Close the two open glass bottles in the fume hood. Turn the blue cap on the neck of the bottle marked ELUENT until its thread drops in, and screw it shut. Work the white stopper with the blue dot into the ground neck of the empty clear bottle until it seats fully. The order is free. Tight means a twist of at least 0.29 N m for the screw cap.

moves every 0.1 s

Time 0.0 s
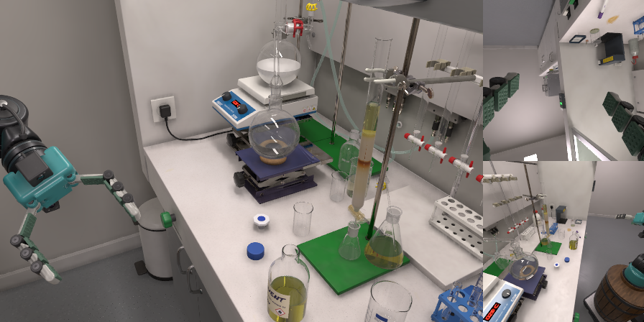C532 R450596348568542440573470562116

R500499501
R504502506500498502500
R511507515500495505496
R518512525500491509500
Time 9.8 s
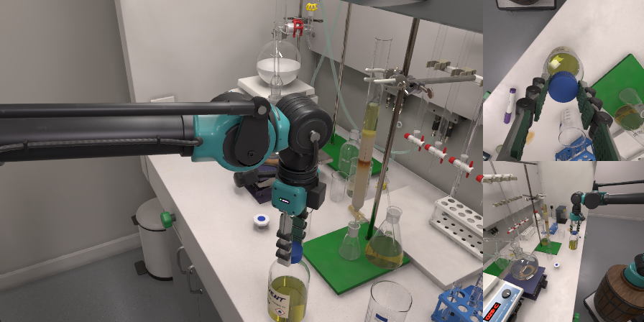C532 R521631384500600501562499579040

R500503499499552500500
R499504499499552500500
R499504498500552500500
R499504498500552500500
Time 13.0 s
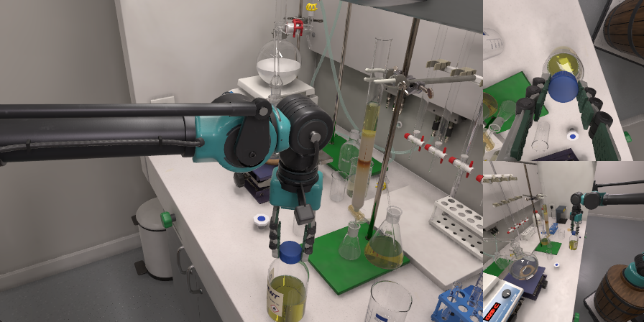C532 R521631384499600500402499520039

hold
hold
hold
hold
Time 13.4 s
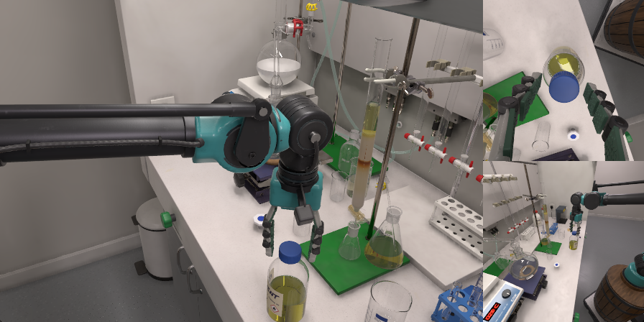C532 R521631384500600500402500520065

hold
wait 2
R499498500500500500460
R499498500500500500460
R499499499500500500460
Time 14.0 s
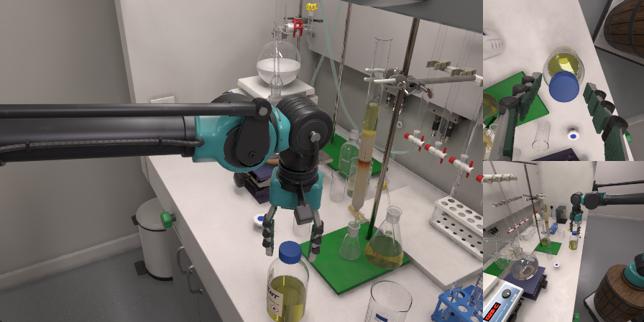C532 R521631384500600500402500520064

hold
R499499500500500499460
R499498500500500499460
R499498500500500500490
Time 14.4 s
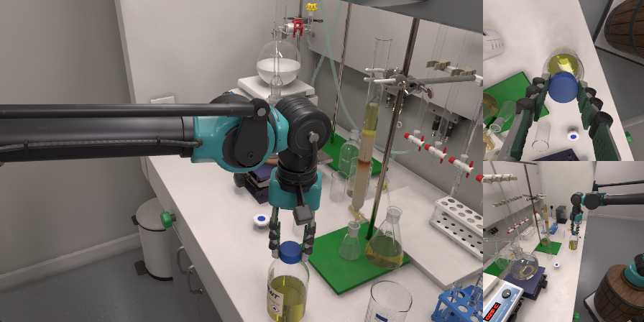C532 R521631384500600500402500520040

R499498500500500500490
R499500500500500500490
R499504500
R499508500
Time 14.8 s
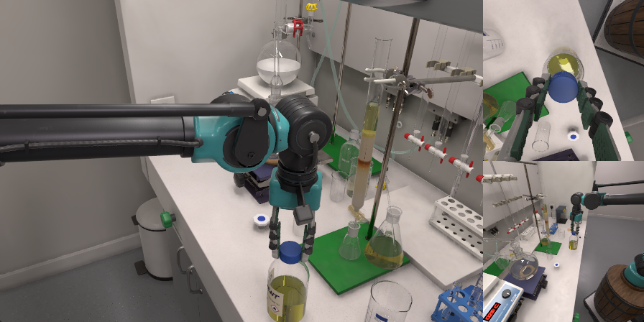C532 R521631384500600500402500520039

R499511500
R499513500500501500500
R499514500500504500500
R499514500500506500500
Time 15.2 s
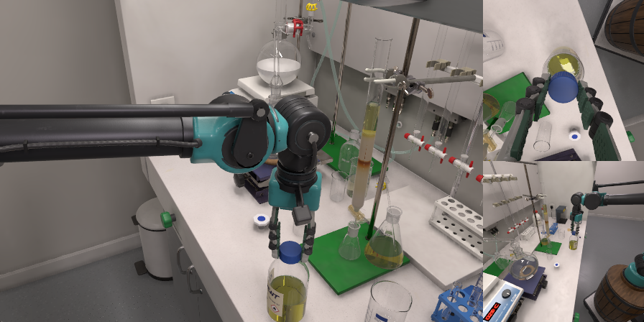C532 R521631384500600500403500522040

R499513500500507500500
R500513500500506501500
hold
hold
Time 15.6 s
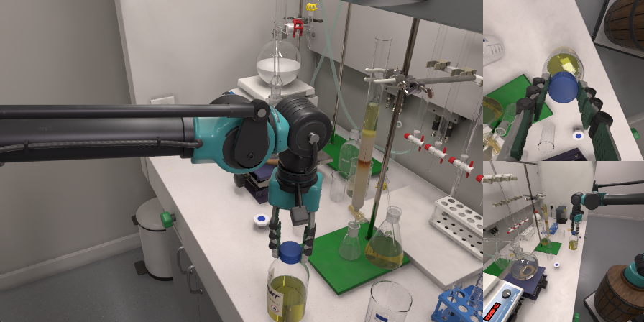C532 R521632384500600500404500527040

R499506500
R499500500500502500525
R499499500
hold
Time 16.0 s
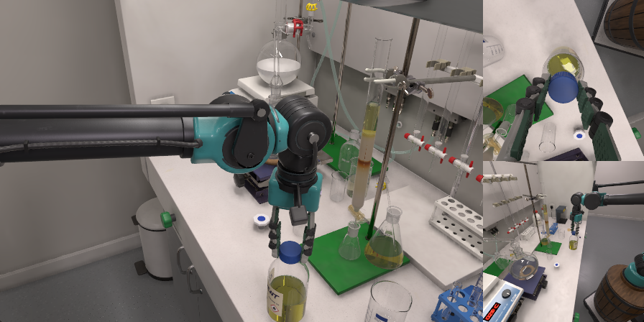C532 R521632384500600500404500528042

hold
hold
hold
hold
hold
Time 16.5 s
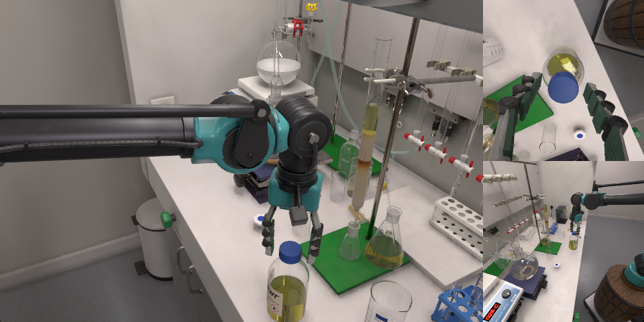C532 R521632384500600500404500528065

R499486501501497499500
R498475504502492498500
R495473514504479495500
R492477525506467492500
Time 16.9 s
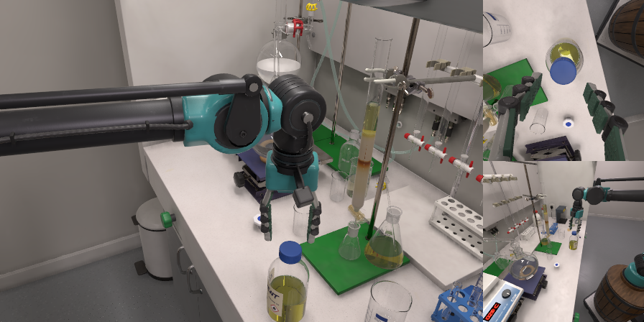C532 R520622389505600505400504505065

R489486531506462490500
R489497532505462488500
R489503531504462487500
R489507528503462486500
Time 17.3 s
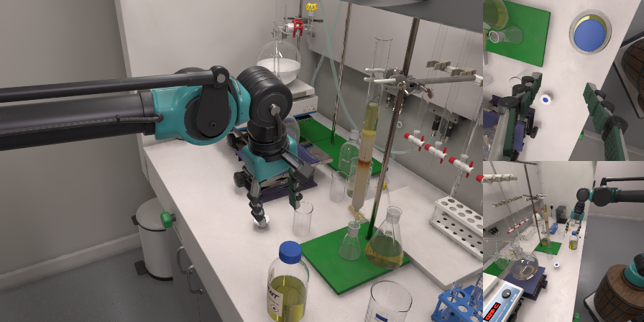C532 R516622403516597517417523450065

R490509527502463484500
R490509526502464483500
R490510525500464483500
R490512525499464481500
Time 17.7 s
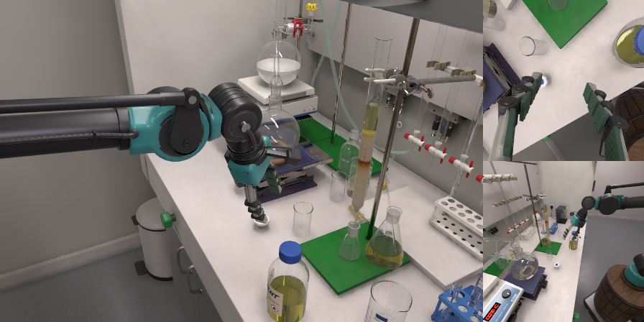C532 R512627414527591530465539415065

R491513524498465480500
R491514523497466479500
R491517523496467478500
R491520522495468476500
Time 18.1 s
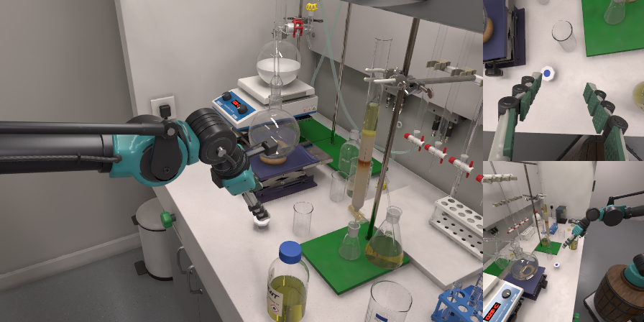C532 R508634425538583542525535410065

R492523521494469475500
R491525521493470475500
R491530521493473476500
R491534521493478479500
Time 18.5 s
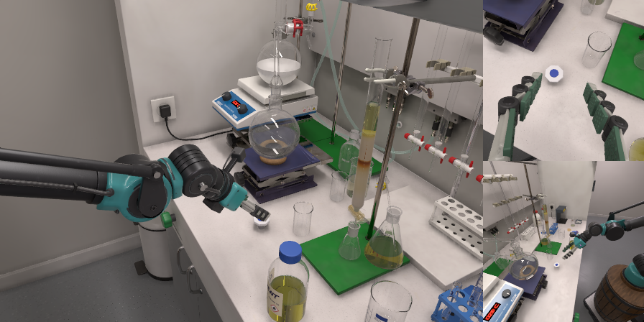C532 R505647435547571552569507428065

R493531517496487487500
R495525512
R497513506
R498503501
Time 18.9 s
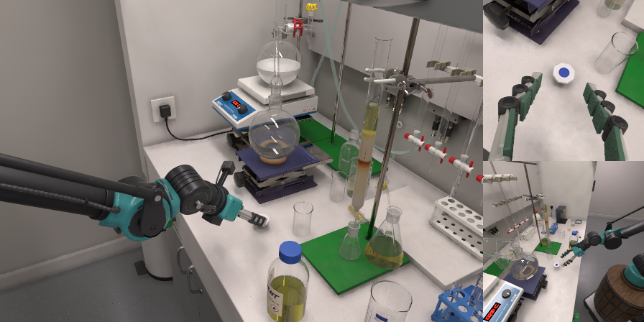C532 R503656439548569554575500434065

hold
hold
R505506506
R511514512500501500500
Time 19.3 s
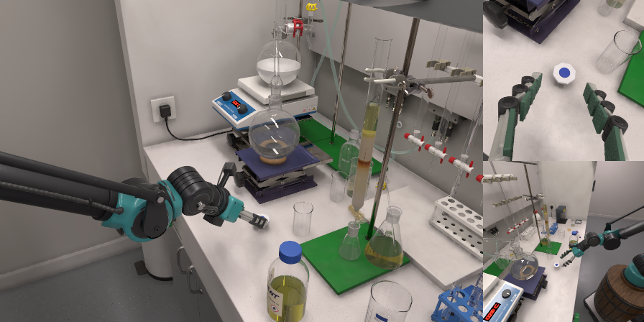C532 R505659441548569554574500433065

R514518515
R513518515
R510514512
R506509507
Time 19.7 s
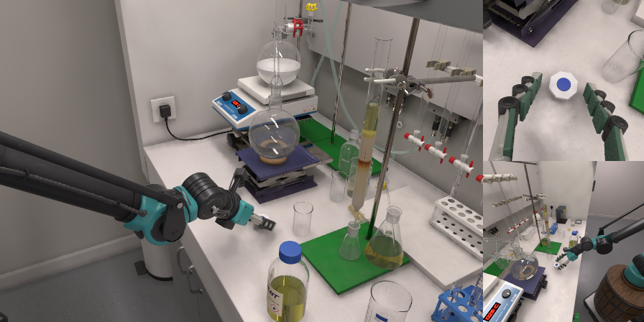C532 R510666447548569554574500433065

R502504503
hold
hold
R500498499499501500460
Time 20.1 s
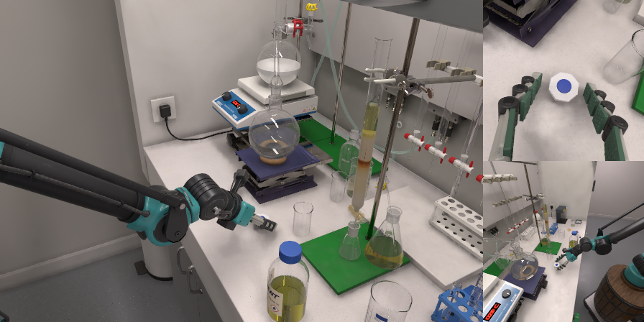C532 R511667447548569553574500433065

R500498499500501500460
R499498500500500500460
hold
R499499500500500500460
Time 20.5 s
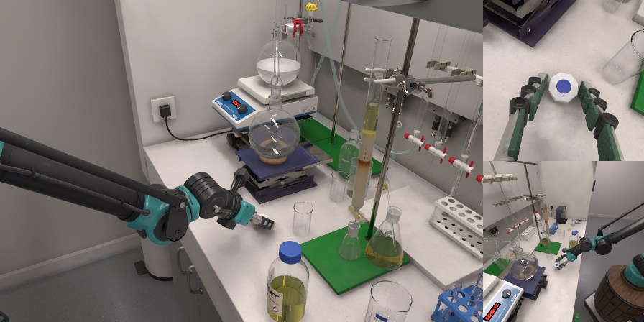C532 R511667447549570553574500432044

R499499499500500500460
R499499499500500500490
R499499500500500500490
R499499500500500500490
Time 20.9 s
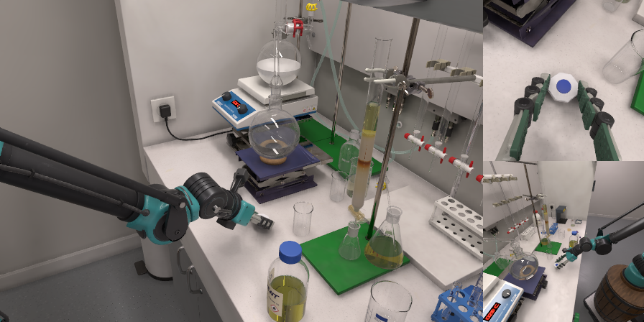C532 R511667447549570553574500432042

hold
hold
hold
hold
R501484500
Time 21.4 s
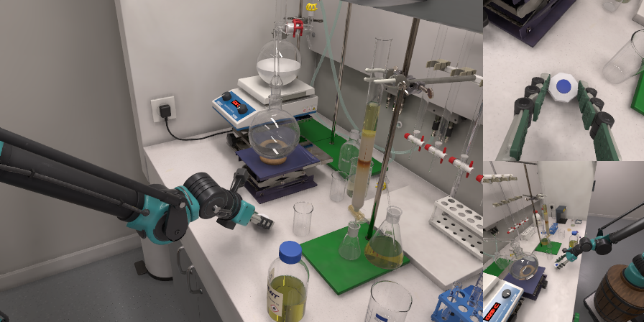C532 R511666448549570553574500432042

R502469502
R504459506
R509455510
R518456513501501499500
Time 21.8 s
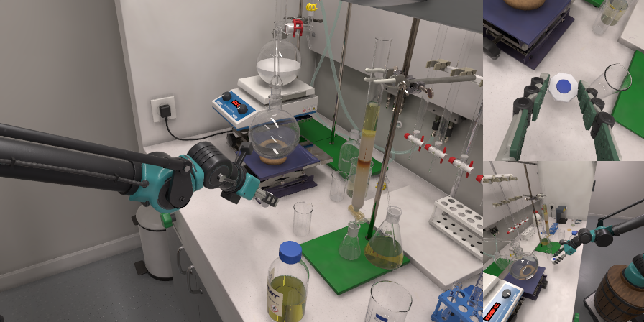C532 R514649451548570552574500432044

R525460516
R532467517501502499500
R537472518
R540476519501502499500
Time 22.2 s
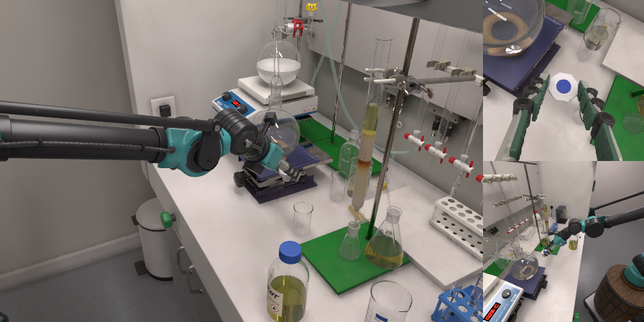C532 R529635459549570551572500431044

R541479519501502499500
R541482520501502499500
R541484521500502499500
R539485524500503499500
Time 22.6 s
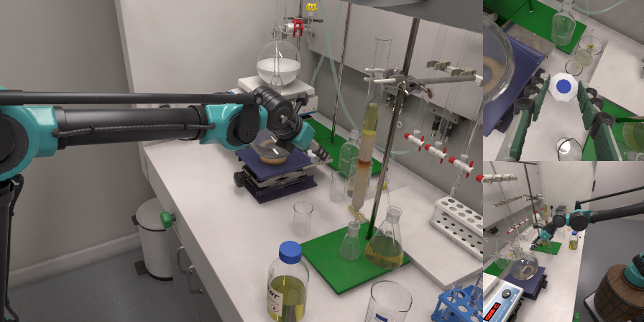C532 R548628468551570550570500428042

R537486527
R535488531501502499500
R533489533501502499500
R531491536501502499500
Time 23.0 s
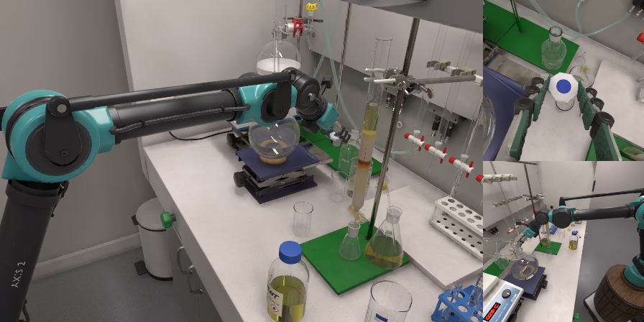C532 R564623482552570548567500426042

R529492538501502499500
R526494540501502499500
R525495540
R523495540501501499500
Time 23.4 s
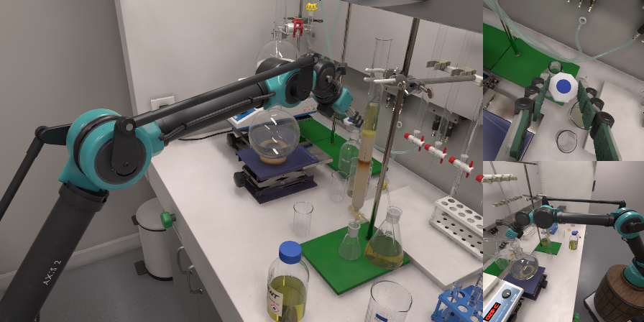C532 R575622498553570547566500425042

R521495537
R516496529
R511497520
R505497510
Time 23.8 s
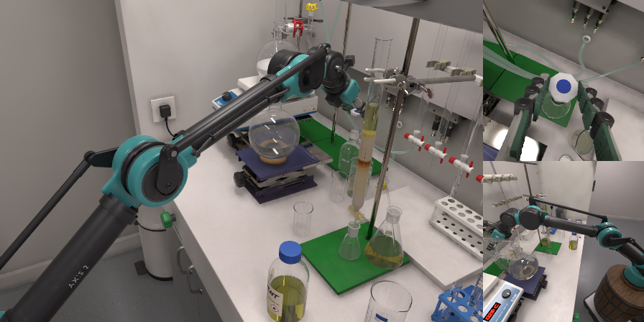C532 R583621512554570547565500424042

hold
hold
hold
hold
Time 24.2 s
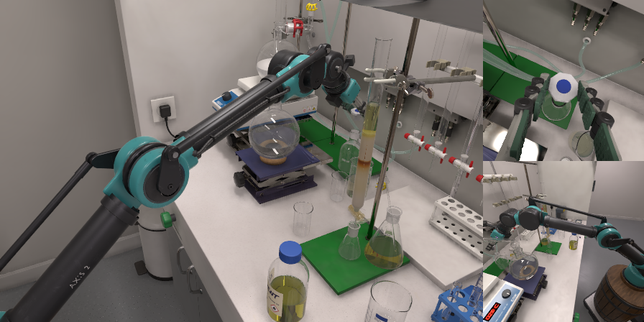C532 R583621512554570547565500424042

R499504499
R499509498
R498513497
R498514497
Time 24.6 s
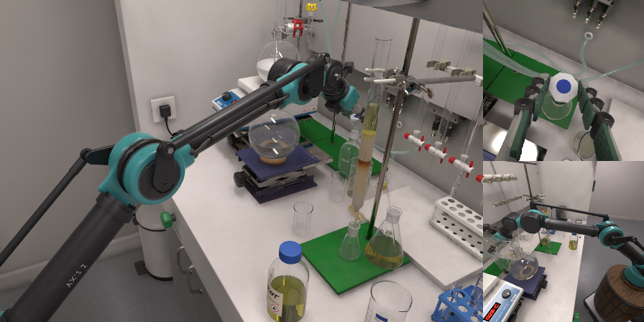C532 R583626511554569547565500424042

R499511498
R499507499
R498505499
R498504499
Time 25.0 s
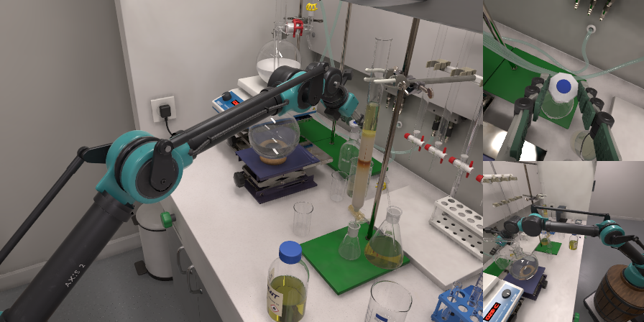C532 R583630511554569547565500424042

R499502499
hold
hold
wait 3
R498497500
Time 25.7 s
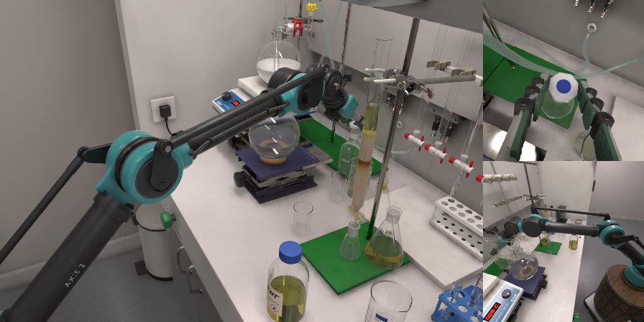C532 R583631511554570547565500424042

hold
hold
hold
R499501499
R499505499
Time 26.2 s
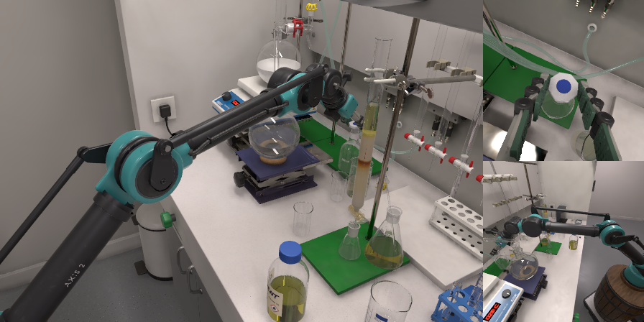C532 R583631511554570547565500424042

R499506499500499500500
R499505499500498500500
R499504499500496500500
R499503500500494500500
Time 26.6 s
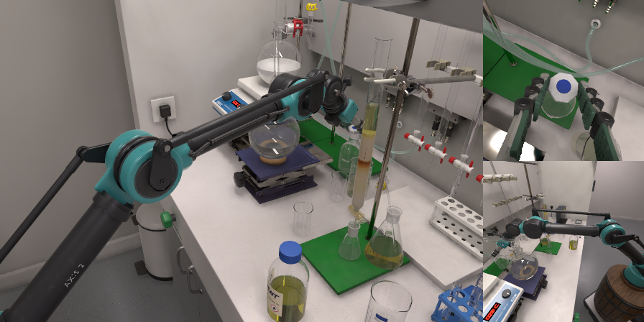C532 R583634511553569549568500426042

R500503500500493500500
R501504500500493500500
R500505501500493500500
R500505501499493500500
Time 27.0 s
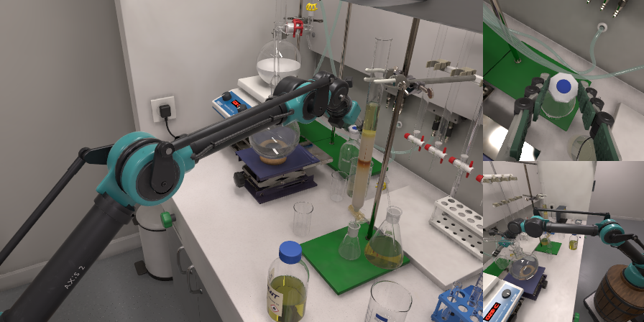C532 R583634511548569554574500433042

R500505501499495501500
hold
R500505501
hold
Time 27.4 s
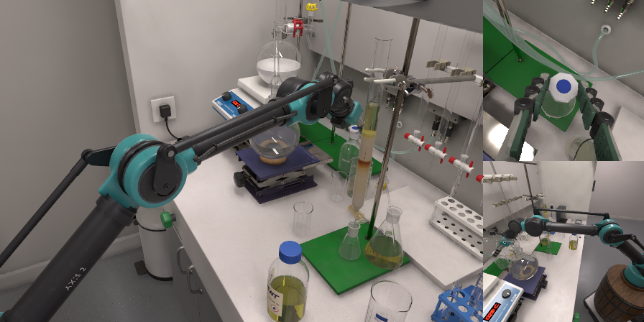C532 R583634511546569556577500436042

hold
R499502500
R499499500
R499496499
R499495499
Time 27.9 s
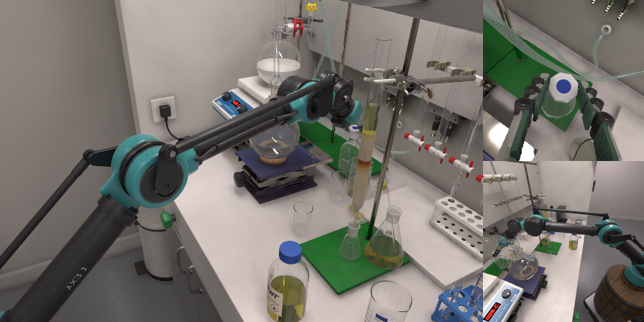C532 R583634511545570555577500437042

R498495499
R498496499
hold
R499497499
hold
R499499499
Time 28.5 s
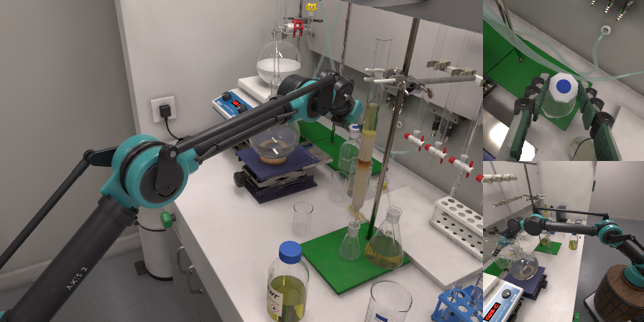C532 R583634511545570555577500437042

R499501499500500500522
hold
hold
R499499500
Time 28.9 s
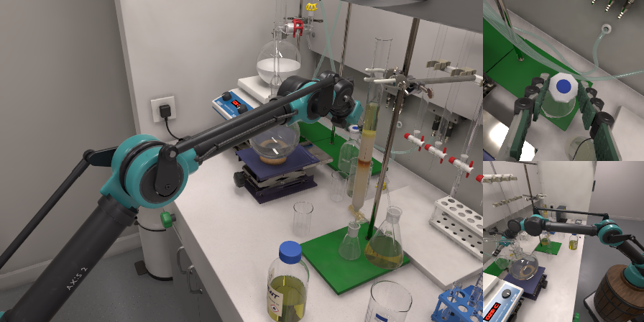C532 R583634511545570555577500437043

hold
hold
hold
hold
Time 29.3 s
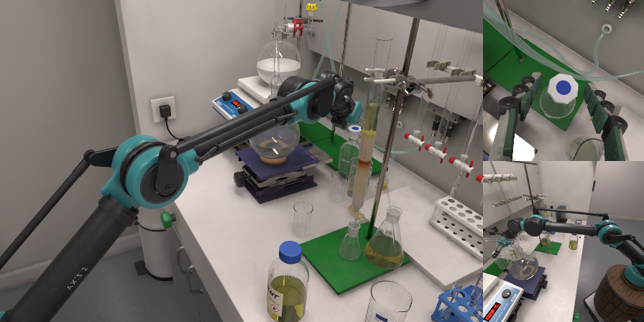C532 R583635511545570555577500437064

R498496498
R494489494
R490481488
R485475481
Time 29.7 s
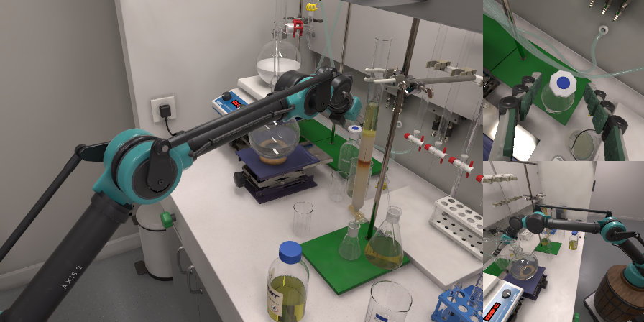C532 R581629508545570555577500437064

R481474476
R477477473
R476482472
R480486475
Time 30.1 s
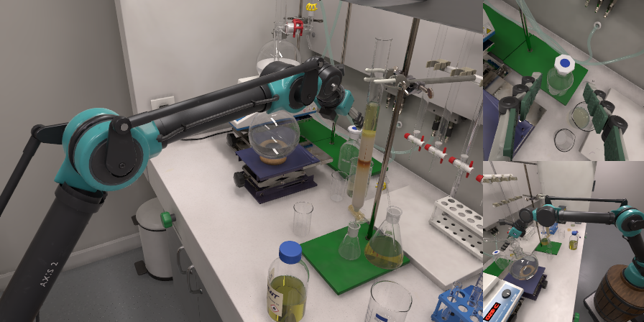C532 R571621496546570556577500436064

R485489482
R491493491
hold
hold
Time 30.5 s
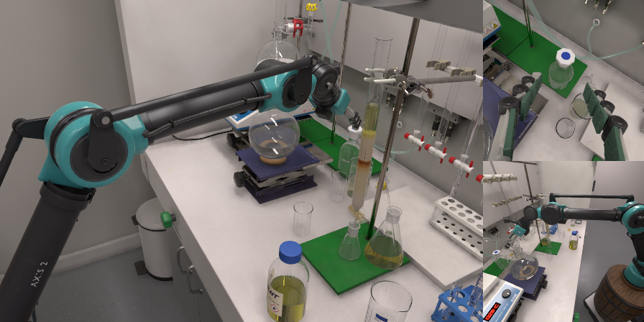C532 R568619493545570555577500437064

hold
R499498499
hold
hold
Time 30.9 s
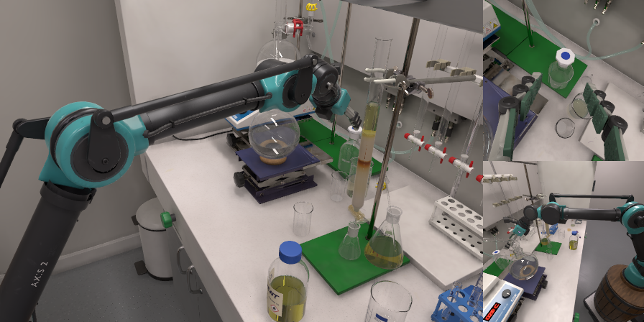C532 R568619493545570555577500437064

hold
hold
hold
hold
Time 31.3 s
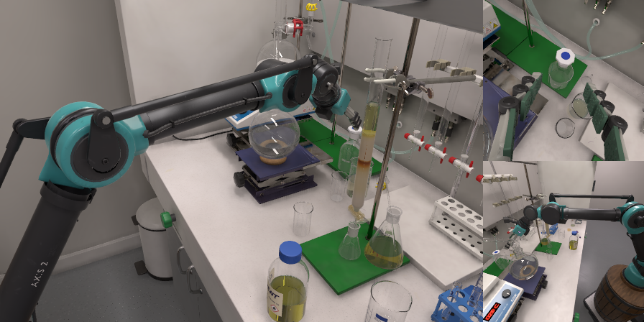C532 R568619493545570555577500437064

done
